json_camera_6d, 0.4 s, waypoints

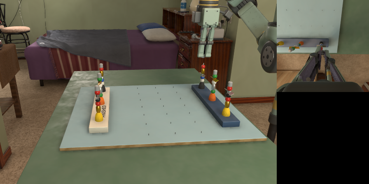R 228 -142 885, -1 93 37, -9 -37 93, 9. Base. Camera 355, 0 -93 -37
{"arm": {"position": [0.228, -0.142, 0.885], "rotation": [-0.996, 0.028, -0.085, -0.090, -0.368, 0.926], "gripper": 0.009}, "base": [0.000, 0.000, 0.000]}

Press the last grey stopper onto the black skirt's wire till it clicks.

{"arm": {"position": [0.231, -0.130, 0.883], "rotation": [-0.996, 0.031, -0.083, -0.089, -0.363, 0.928], "gripper": 0.000}, "base": [0.000, 0.000, 0.000]}
